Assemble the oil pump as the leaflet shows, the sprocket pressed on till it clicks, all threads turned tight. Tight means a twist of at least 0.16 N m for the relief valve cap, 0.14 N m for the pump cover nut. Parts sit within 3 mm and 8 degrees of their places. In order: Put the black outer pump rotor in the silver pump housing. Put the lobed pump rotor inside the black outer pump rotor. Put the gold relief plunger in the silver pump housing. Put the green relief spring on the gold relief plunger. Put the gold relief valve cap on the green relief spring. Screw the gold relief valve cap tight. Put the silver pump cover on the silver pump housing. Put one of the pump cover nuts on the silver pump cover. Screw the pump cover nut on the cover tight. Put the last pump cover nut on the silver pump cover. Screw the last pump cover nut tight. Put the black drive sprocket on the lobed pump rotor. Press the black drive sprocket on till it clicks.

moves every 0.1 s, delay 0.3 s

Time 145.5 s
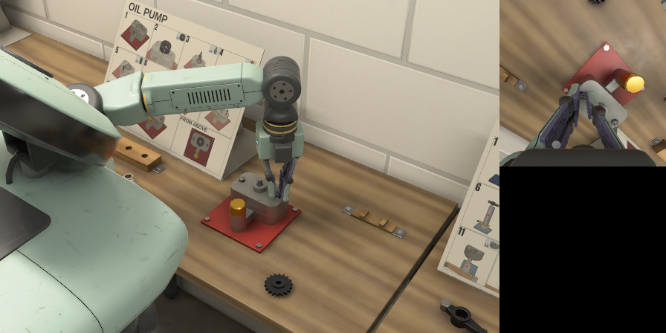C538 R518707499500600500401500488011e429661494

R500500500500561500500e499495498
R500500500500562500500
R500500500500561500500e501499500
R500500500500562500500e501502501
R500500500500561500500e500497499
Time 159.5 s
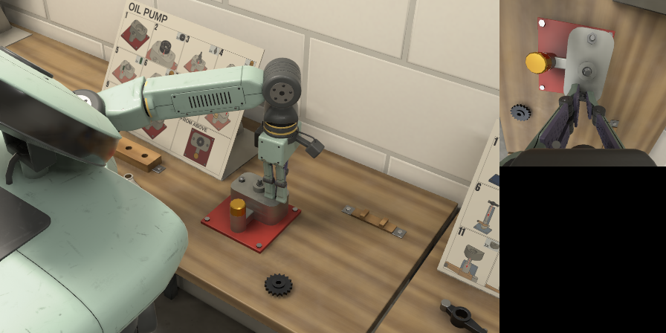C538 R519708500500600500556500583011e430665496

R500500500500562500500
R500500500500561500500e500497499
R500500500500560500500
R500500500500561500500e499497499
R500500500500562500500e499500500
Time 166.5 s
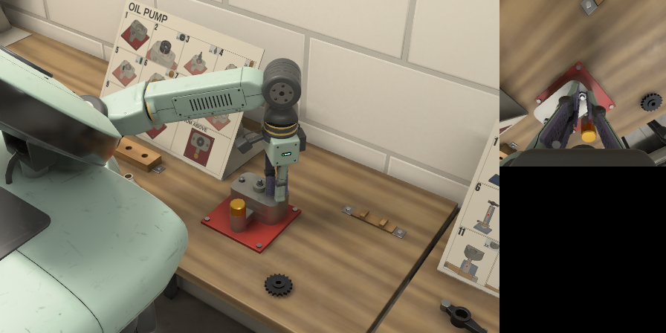C538 R519708499500600499522499402011e431669497

R500500501500501500507
hold
hold
hold
hold
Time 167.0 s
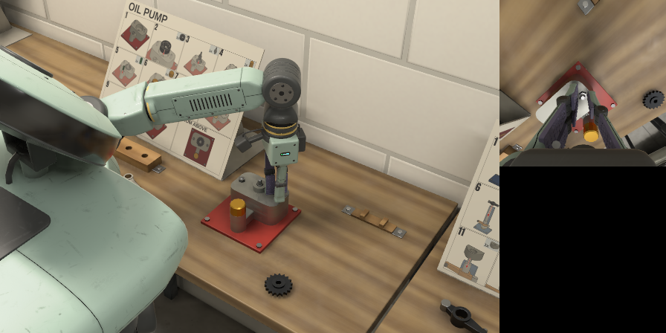C538 R518708500500600500520500402016e431669497

R500493500
R500485497500500500540
R500477486500500500540
R500477472500499500540
R499487457500499500540
R499502447500499500500
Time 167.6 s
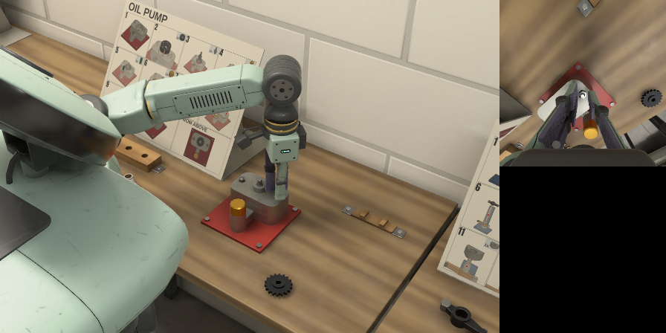C538 R519705499500600500519500402018e431668497

R499512441500499500500
R499515442e506493499
R499518444499499500500
R499521447499498500500
R499525460
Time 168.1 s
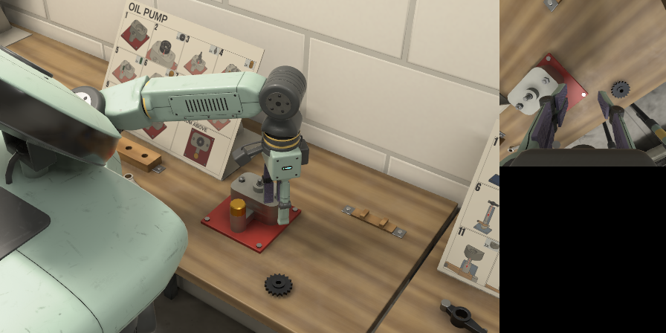C538 R518702477500600501521501402057e432663496

R499526473
R500521487
R501515495
R500508499
hold
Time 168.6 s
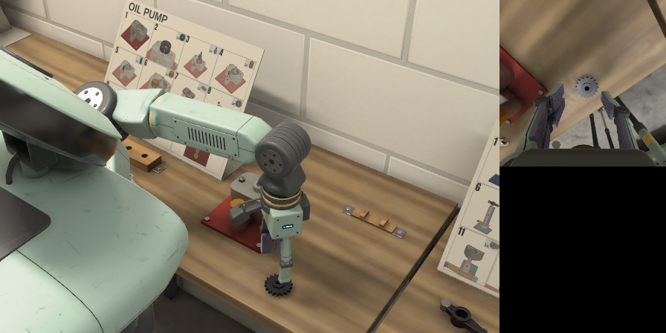C538 R517713454500600501523501403063e438661496

hold
hold
hold
R500503500
R500507501
R500511501
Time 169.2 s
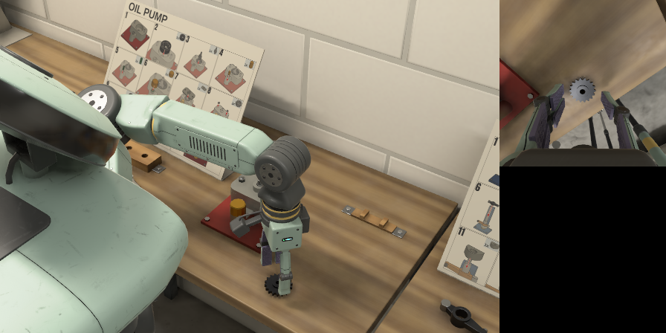C538 R517717453500600500523500403063e438663497

R500513500
R500512500
R500508500
hold
hold
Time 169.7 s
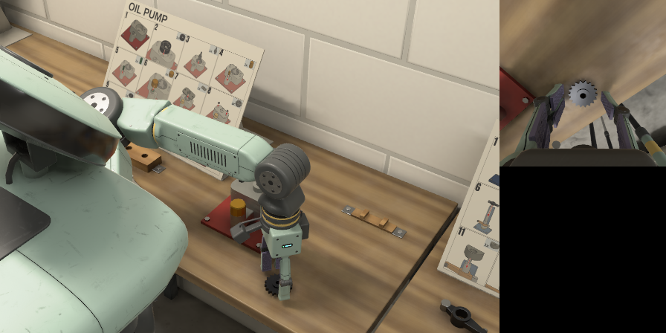C538 R517721453500600500523500403063e438665497

hold
R500500500500500500460
R500500500500500500460
R500500500500500500460
R500500500500500500460
R500500500500500500460
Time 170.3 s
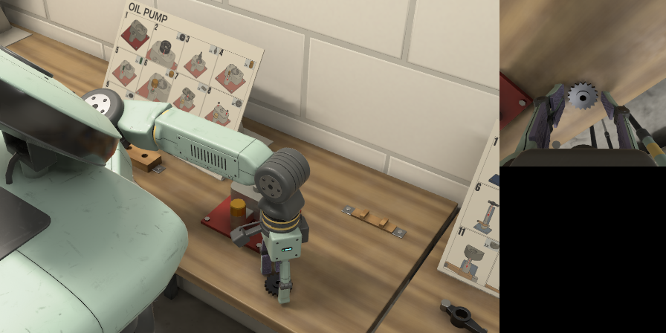C538 R517723453500600500523500403062e439666498

R500500500500500500490
R500500500500500500490
R500500500500500500490
hold
hold
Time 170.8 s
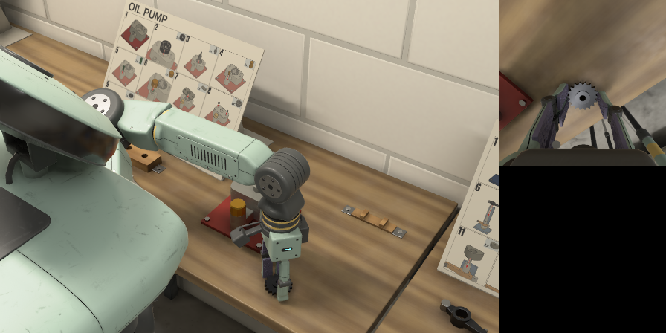C538 R517723453500600500523500403049e439666498

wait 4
R500494500e499494498
R500487503500499500500
R498477512500496500500
R496470523500494500500
R494468535500491500500
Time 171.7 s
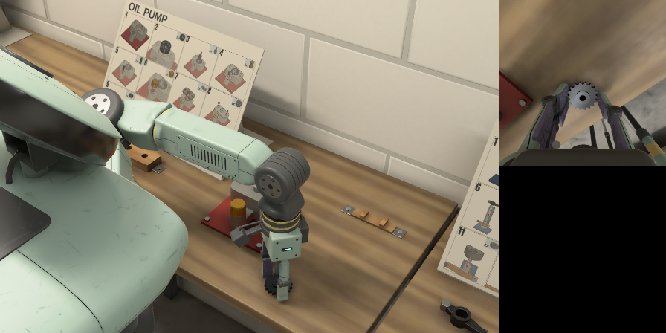C538 R517722453500600500523500403048e438665497

R493471543500488500500
R492474549500487500500
R492477550500487501500
R492478552500486501500e487492493
R493481551501486500500
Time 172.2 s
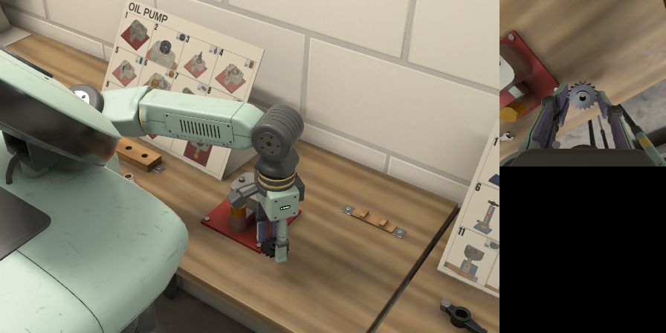C538 R515708467501600500535500406048e430662495

R492484551501487500500
R493489548501487500500
R494497540501489500500
R495505530501492500500
R497510517501496500500
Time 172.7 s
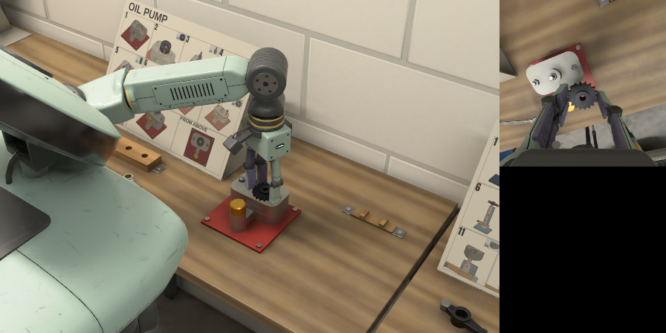C538 R511698493500600499556499417048e424660492

R500510507501498500500
hold
R500502499
hold
hold
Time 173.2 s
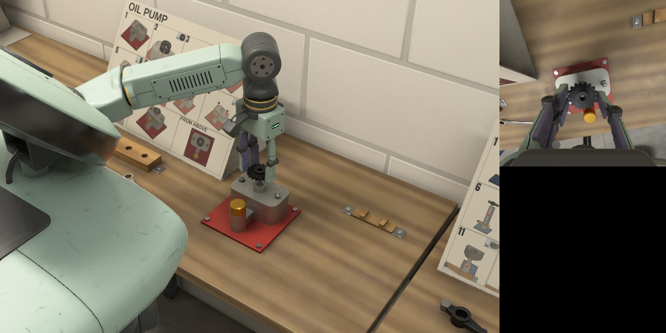C538 R509699506500600500566500425048e423661492

R500502500
R500505500
R500507500
R500506500
R500506500
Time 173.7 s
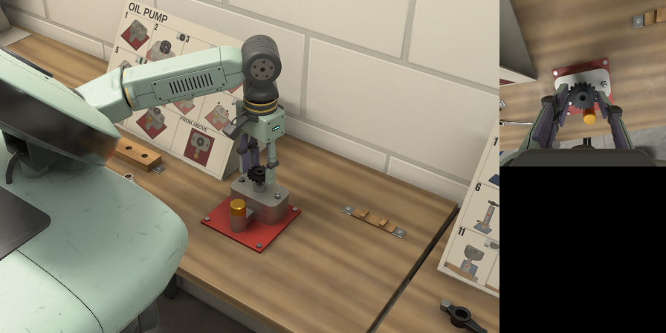C538 R509700506500600500566500425048e423662492

R500507500
hold
hold
R500500500
hold
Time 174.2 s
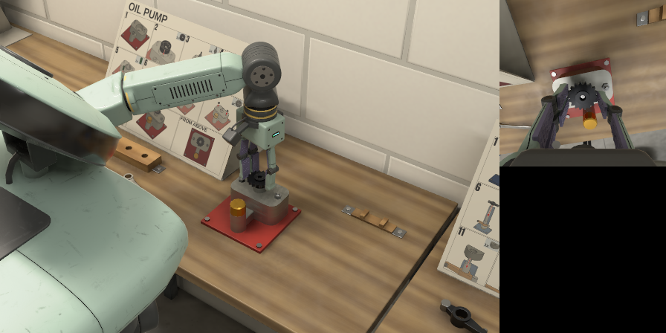C538 R509704506500600500566500425048e422663493

R500500500500500500511
hold
hold
hold
hold
hold
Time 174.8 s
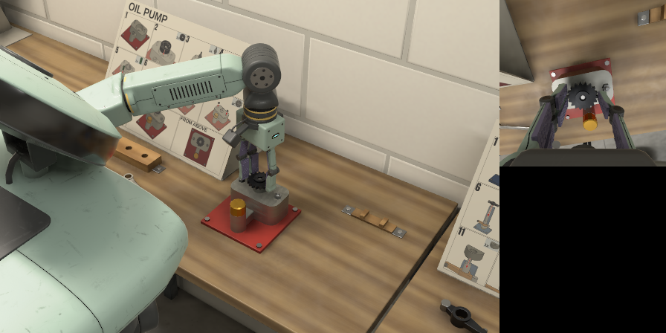C538 R509704506500600500566500425056e422664493

R500495500
R500491500
R500489500
R500491500
R500494500
hold
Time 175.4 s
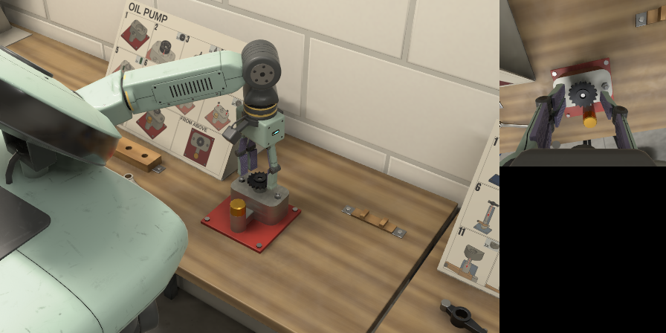C538 R509702506500600500566500425060e423663492

hold
R500501500500500500460
R500500500500500500460
R500500500500500500460
R500500500500500500460
R500500500500500500463
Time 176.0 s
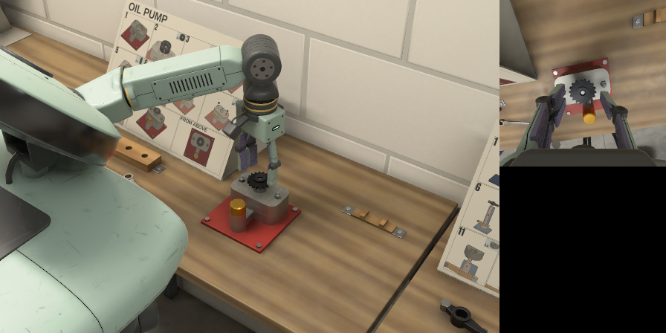C538 R509700506500600500566500425060e423662492

hold
hold
hold
hold
hold
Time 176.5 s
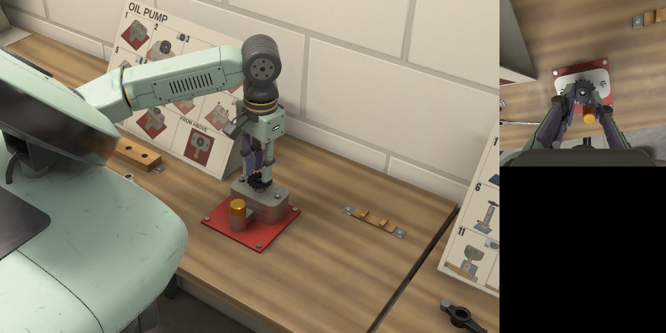C538 R509700506500600500566500425023e423662492

R500501500
R500504500
R500507500
R500509501
R500509501
R500511501
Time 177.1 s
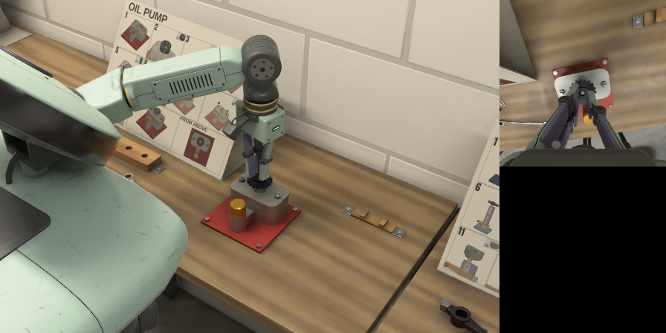C538 R510700506500600500566500425012e423662492

R500515501
R500517501
R500519501
hold
hold
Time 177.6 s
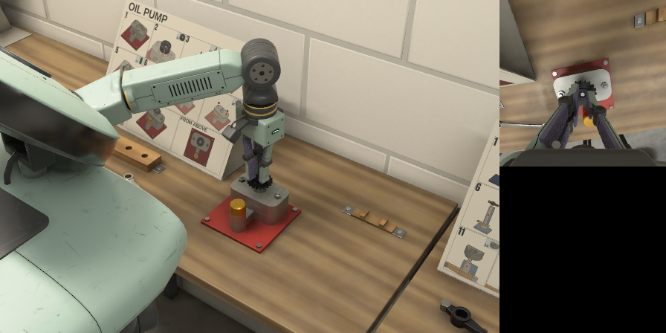C538 R509702506501600501566500425012e423663493

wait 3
R500514501
R500508501499500501540
R500499500499500501540e501494498
R500487500499500501540
R499471499500500500540
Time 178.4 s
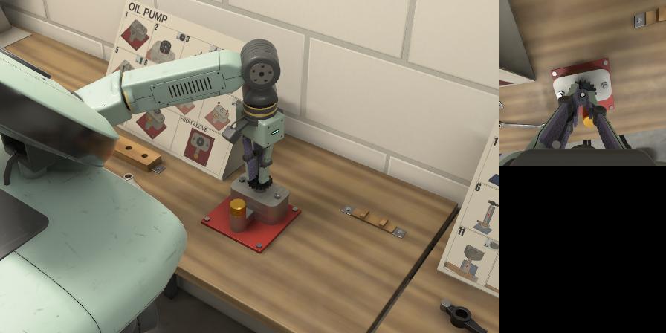C538 R509702506501600501566500425012e423663493

R498458497500500500540
R495455493500500500537
R492456488
R489465484
R488474484
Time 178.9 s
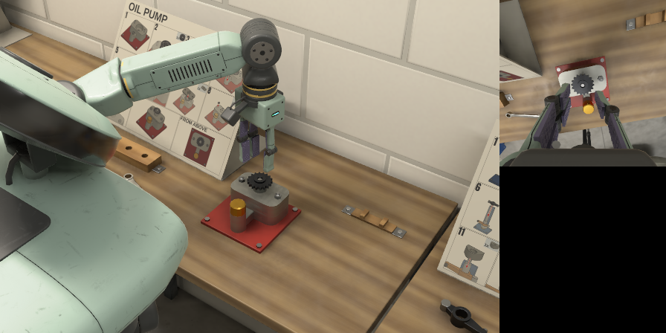C538 R509690505500600500566500425047e424657491

R491485488500500500500
R495491492
R498496496
hold
hold
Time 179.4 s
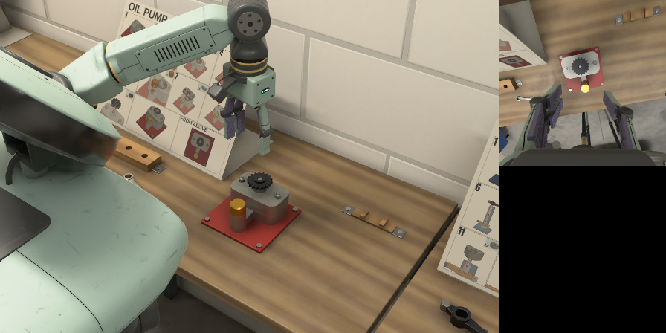C538 R504675499500600500566500425070e422650487

hold
hold
hold
hold
hold
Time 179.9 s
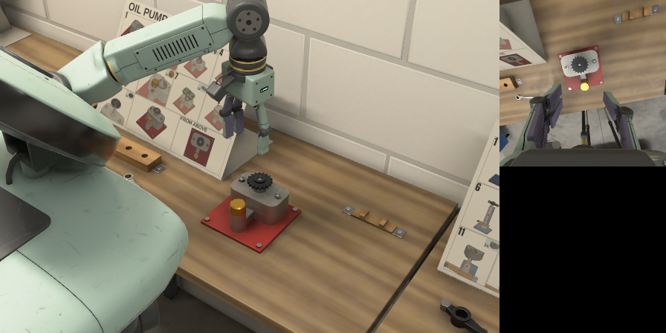C538 R504674498500600500566500425070e422650486

hold
hold
hold
hold
hold
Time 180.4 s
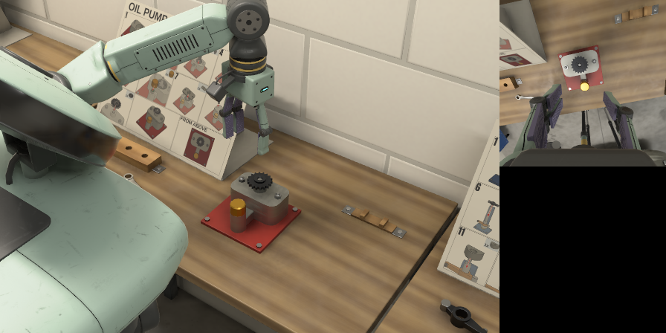C538 R504674498500600500566500425070e422650486

done
